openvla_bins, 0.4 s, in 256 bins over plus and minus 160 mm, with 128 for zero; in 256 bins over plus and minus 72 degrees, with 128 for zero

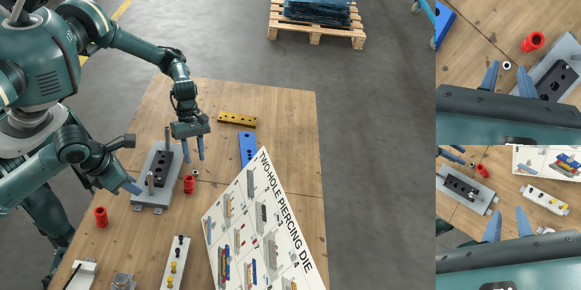R -198 95 956, 41 46 79, 54 57 -61, 26. L -71 40 1250, 12 95 27, -93 21 -31, 34. Base. Camera 925, 6 -75 -66

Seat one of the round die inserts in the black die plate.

128 128 128 128 128 128 61 128 144 137 128 128 128 79 128 128 128
